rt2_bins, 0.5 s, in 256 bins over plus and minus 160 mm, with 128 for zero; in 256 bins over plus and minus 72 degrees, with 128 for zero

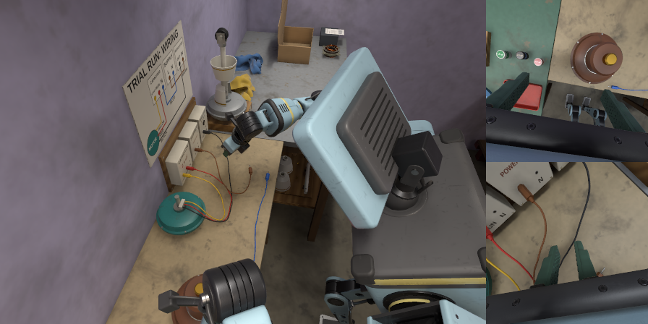R 595 -358 100, 43 -23 -87, -48 -88 0, 24. L 454 295 298, 25 0 -97, -1 -100 0, 110. Base. Camera 346 452 922, 16 -67 -72, -98 -22 -2

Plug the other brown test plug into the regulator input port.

0 77 133 119 128 128 94 200 128 128 128 128 128 128 0 128 128 128
